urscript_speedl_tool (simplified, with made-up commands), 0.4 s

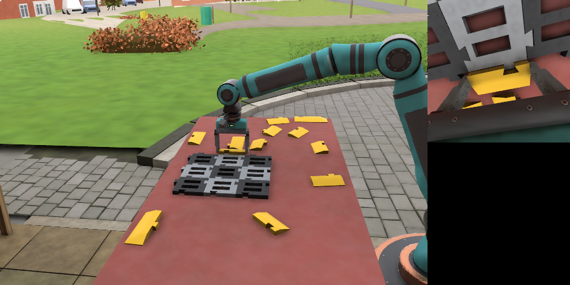R 48 579 1391, 0 100 0, -98 0 18, 99. Base. Camera 1407, -1 37 93, 100 4 0

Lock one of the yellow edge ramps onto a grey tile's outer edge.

speedl(in_tool([0.001, 0.003, 0.030, 0.00, 0.00, 0.00]), a=5)
rq_move(51)
set_base([0.000, 0.000, 0.000])
